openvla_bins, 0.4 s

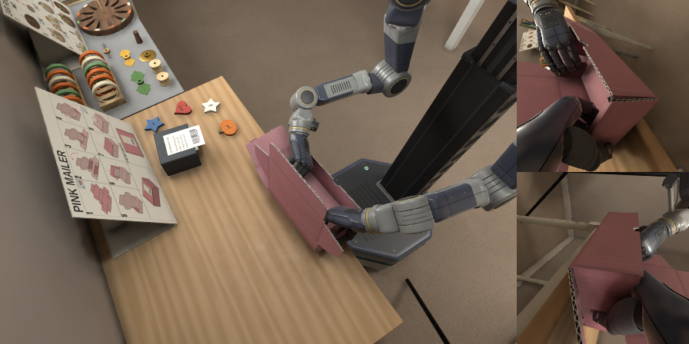R 74 25 895, -62 74 26, 58 66 -48, 0, tips 16 41 125, 22 53 125, 4 52 125, -12 53 121, -27 59 108. L 188 175 804, -33 78 54, 60 61 -51, 25, tips 15 -35 124, 21 -76 125, 4 -74 125, -12 -70 122, -27 -71 109. Base. Camera 832, -5 -48 -87

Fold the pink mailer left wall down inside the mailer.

128 128 128 128 128 128 1 128 128 128 128 128 128 128 128 128 128 128 128 128 128 128 128 128 130 129 128 129 20 129 117 124 128 135 127 128 132 127 128 128 127 127 127 128 128 128 128
